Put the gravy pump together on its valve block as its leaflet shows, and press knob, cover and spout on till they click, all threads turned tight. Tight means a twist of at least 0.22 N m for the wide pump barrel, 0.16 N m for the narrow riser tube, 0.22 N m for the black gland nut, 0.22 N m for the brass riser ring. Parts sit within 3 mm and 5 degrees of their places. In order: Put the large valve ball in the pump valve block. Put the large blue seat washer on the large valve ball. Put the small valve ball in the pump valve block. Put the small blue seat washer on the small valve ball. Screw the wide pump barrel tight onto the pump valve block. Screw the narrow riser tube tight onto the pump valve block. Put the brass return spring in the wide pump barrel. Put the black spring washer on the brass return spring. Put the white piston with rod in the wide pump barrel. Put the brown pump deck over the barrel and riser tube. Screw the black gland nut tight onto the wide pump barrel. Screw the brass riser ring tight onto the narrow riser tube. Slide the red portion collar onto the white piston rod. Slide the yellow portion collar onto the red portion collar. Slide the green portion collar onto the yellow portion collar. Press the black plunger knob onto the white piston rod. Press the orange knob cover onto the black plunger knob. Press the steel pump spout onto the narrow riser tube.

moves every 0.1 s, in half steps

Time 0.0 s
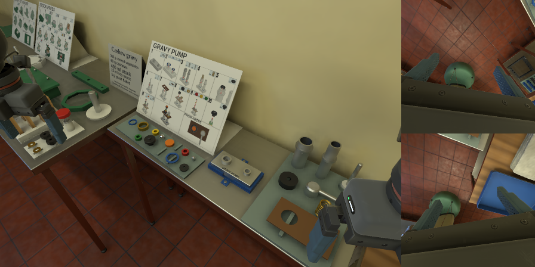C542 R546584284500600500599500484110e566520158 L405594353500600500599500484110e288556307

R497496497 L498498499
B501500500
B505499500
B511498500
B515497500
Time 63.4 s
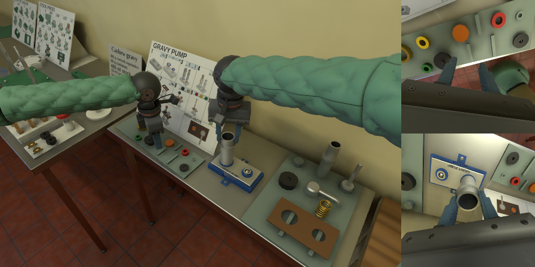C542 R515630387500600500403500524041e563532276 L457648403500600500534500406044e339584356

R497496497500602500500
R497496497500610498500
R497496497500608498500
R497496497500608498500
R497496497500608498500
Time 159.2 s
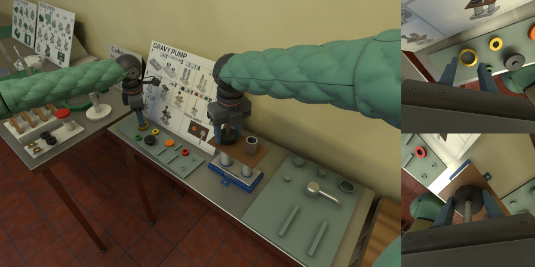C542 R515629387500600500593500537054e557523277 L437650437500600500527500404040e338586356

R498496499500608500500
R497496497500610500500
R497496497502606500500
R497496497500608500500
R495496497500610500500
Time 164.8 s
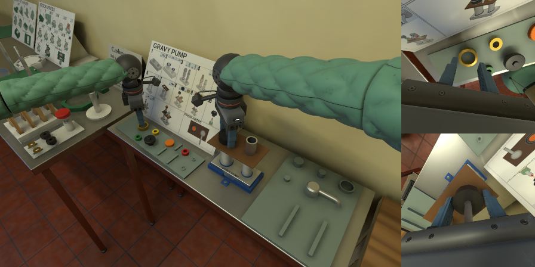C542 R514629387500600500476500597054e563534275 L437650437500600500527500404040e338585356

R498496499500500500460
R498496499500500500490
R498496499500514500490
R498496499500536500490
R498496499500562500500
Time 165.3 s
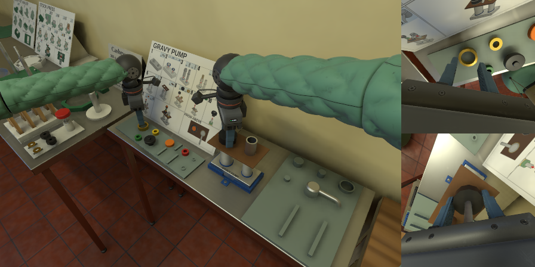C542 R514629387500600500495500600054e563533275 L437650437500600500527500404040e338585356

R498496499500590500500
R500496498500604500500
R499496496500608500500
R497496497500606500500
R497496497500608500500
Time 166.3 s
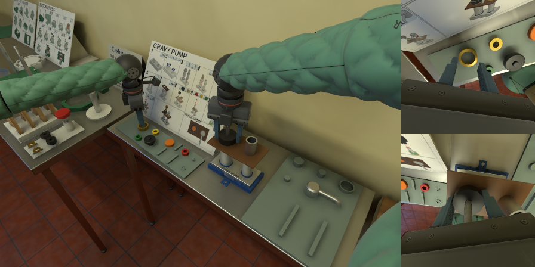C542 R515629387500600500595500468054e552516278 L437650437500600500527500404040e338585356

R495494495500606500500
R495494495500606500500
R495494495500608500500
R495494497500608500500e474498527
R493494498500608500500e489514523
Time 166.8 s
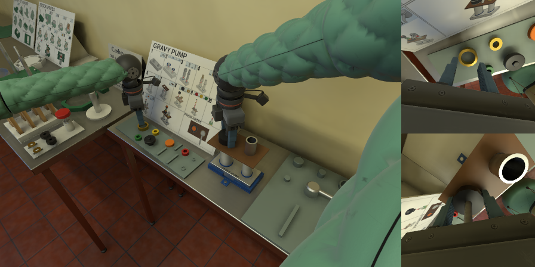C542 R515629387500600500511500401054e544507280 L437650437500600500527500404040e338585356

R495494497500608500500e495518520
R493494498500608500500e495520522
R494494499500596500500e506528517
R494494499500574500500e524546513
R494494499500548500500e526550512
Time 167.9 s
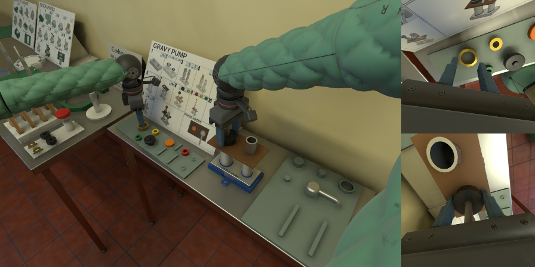C542 R515629386500600500428500431054e548512279 L437650437500600500527500404040e338585356

hold
hold
hold
hold
R499494496500486500500
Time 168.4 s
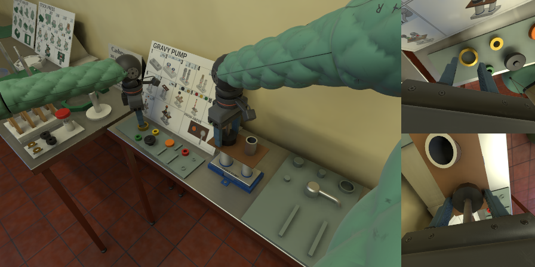C542 R514629387500600500428500430064e548512279 L436650437500600500527500404040e338585356

R499494496500464500500
R498496499500436500500
R498498499500410500500
R498498499500398500500
R498496499500394500500
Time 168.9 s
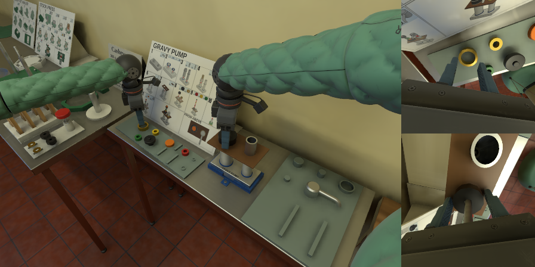C542 R514629387500600500487500401064e554519278 L437650437500600500527500404040e338585356

R499494496500392500500
R497496497500392500500
R498496499500392500500
R498498499500394500500e512548516
R498496499500394500500
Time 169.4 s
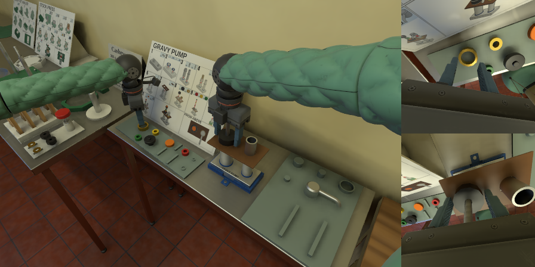C542 R514629387500600500579500438064e560528276 L437650437500600500527500404040e338585356

R500498498500390500500
R498496499500390500500
R497496497500394500500e506538515
R497496497500394500500
R498496499500392500500
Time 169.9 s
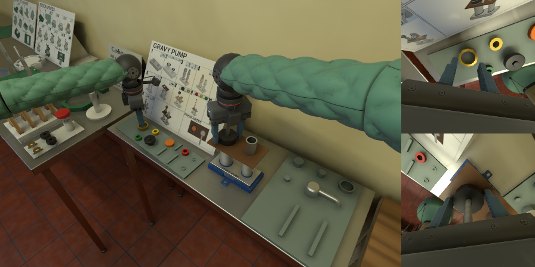C542 R514629387500600500593500537064e564535275 L437650437500600500527500404040e338585356

R498496499500392498500
R498496499500390498500e500534516
R498498499500392500500
R500498498500390500500
R498494499500406500500e492508516
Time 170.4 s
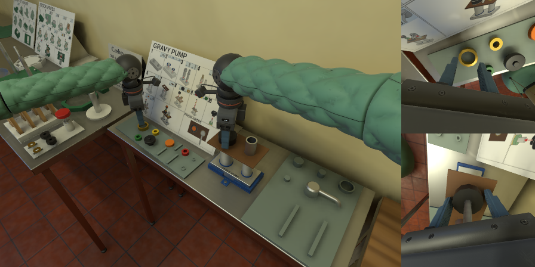C542 R515629387500600500515500599064e566540274 L437650437500600500527500404040e338585356

R497496497500424500500e479480522
R496496499500452500500e472466521
R498494499502478500500
hold
hold
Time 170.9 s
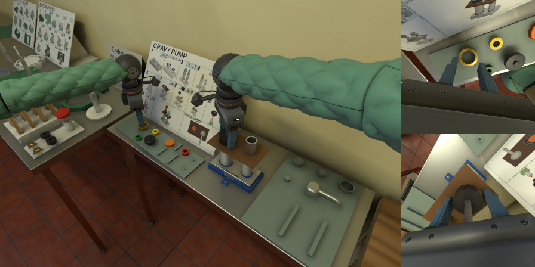C542 R514629387500600500475500597064e564534275 L436650437500600500527500404040e338585356

hold
hold
R495496497500500500460
R495496497500500500460
R498496499500500500460
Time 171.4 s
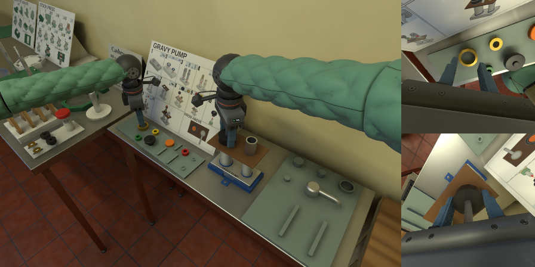C542 R514629387500600500475500597054e564534275 L437650437500600500527500404040e338585356

R498496499500500500490
R498496499500504500490
R498496499500526500490
R498496499500550500500
R498496499500578500500
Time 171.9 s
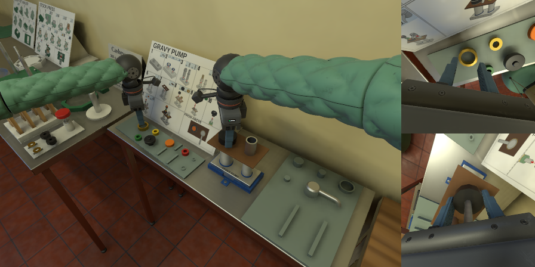C542 R514629387500600500503500600054e563533275 L437650437500600500527500404040e338585356

R498496499500598500500
R498496499500606500500
R498496499500606500500
R498496499500608500500
R497494497500610500500
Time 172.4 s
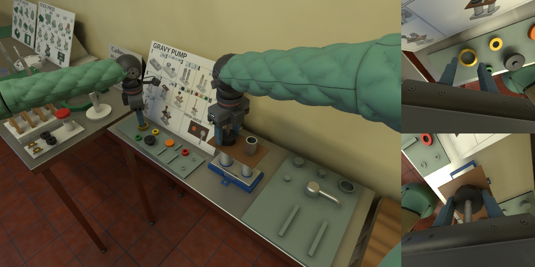C542 R514629387500600500581500559054e558525276 L437650437500600500527500404040e338585356

R497494497500608500500
R497494497500608500500
R497494497500610500500
R497494497500612500500
R497494497500608500500
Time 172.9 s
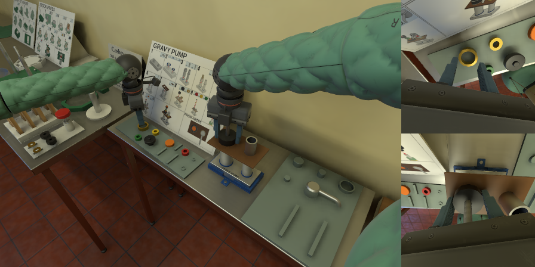C542 R515629387500600500587500450054e552516278 L437650437500600500527500404040e338585356

R495494497500608500500
R495494497500608500500
R495494497500608500500e463486527
R495494497500608500500e477500524
R495494497500608500500e491512521
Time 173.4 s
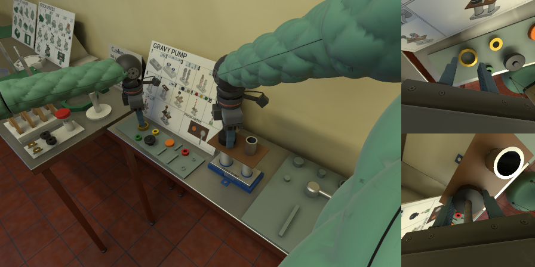C542 R515629387500600500511500401054e544508280 L437650437500600500527500404040e338585356

R495494497500608500500e496516519
R496494499500602500500e498522519
R496494499500586500500e514538515
R496494499500562500500e530552511
R496494499500536500500e522544513
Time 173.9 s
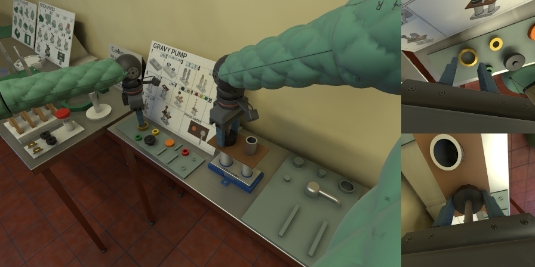C542 R515629386500600500429500429054e547511279 L437650437500600500527500404040e338585356

hold
hold
hold
R496494499500498500510
hold
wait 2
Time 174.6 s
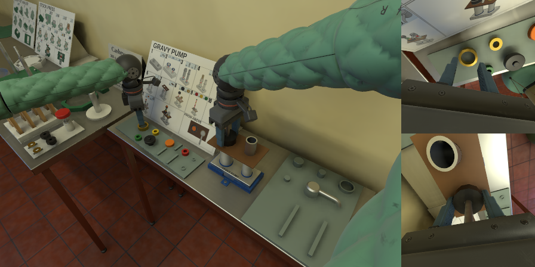C542 R515629386500600500428500431054e548512279 L437650437500600500527500404040e338585356

hold
R496494499
R498496499500486500500
R498496499500464500500
R500496498500438500500
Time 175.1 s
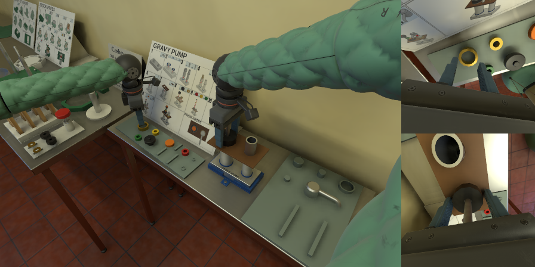C542 R514629387500600500438500422064e549514279 L436650437500600500527500404040e338585356

R500496498500410500500
R497496497500394500500
R497498497500390500500
R498496499500392500500
R498496499500394500500
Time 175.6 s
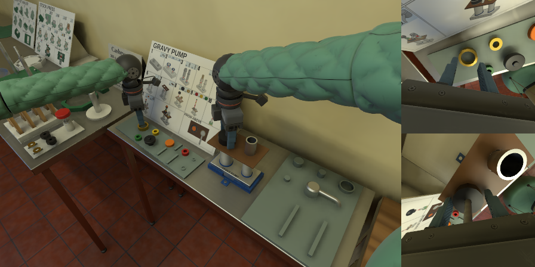C542 R514629387500600500528500404064e556522277 L437650437500600500527500404040e338585356

R498496499500392500500
R500498498500390500500e513548513
R498496499500392500500
R500496498500392500500
R498494499500392500500
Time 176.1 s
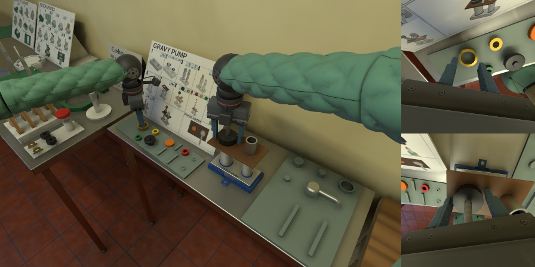C542 R515629387500600500594500466064e562531275 L437650437500600500527500404040e338585356

R497496497500394500500e506538515
R497498497500390500500
R498498499500390500500
R498496499500392500500
R498494499500394500500e500530516
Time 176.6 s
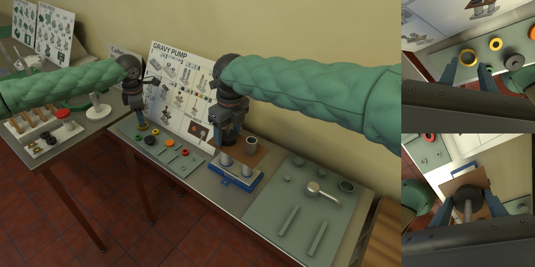C542 R514629387500600500570500571064e564537275 L437650437500600500527500404040e338585356

R498496499500390500500
R498498499500390498500e500532516
R498496499502404500500e492510516
R497498497500426500500e476476520
R497494497500450500500e473470523
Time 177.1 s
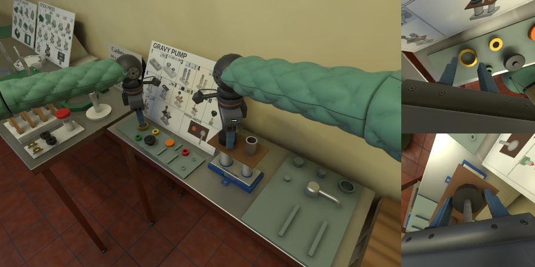C542 R514629387500600500485500599064e565537275 L437650437500600500527500404040e338585356

R498494499500478500500
hold
R500498498
hold
hold
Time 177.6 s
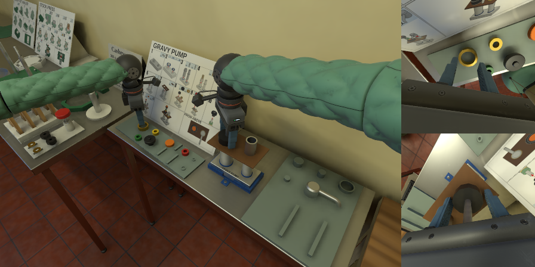C542 R515629387500600500476500597064e564535275 L437650437500600500527500404040e338585356

R497494497501500498460
R497496497501500498460
R498496499500500500460
R498496499500500500460
R498496499500504500490
